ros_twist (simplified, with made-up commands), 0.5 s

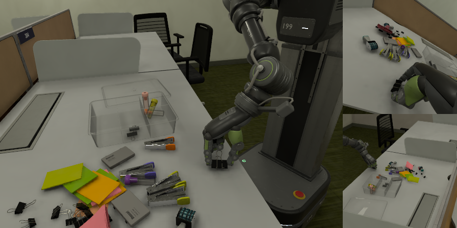R 579 113 22, 8 19 -98, 73 -68 -7, 17, tips 16 30 113, 17 76 113, 6 50 63, -12 46 57, -25 44 52. Camera 912 377 381, -52 -70 -49, -79 61 -3

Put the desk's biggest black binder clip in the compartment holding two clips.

twist: {linear: {x: 0.018, y: -0.069, z: 0.060}, angular: {x: -0.07, y: 0.04, z: 0.46}}
gripper: {position: 0.003}
thumb: {thumb_x: 0.000, thumb_y: 0.000, thumb_z: 0.000}
index: {index_x: 0.001, index_y: -0.003, index_z: 0.001}
middle: {middle_x: 0.000, middle_y: 0.000, middle_z: -0.003}
ring: {ring_x: -0.002, ring_y: 0.004, ring_z: -0.003}
little: {little_x: 0.000, little_y: 0.004, little_z: -0.001}
